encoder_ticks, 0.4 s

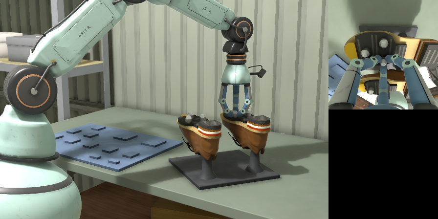R joints 30 34 75 5 63 121, 494 -292 950, 0 0 -100, -89 -46 1, 12, tips 0 -14 146, 12 7 146, -13 8 146. Torso joints 232. Base. Camera -780 -982 1295, 78 59 -23, 60 -80 -1
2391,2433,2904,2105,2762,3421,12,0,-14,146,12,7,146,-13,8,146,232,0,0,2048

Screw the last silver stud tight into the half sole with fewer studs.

2391,2431,2905,2108,2763,3924,0,0,-1,140,-5,1,136,2,-5,136,232,0,0,2048
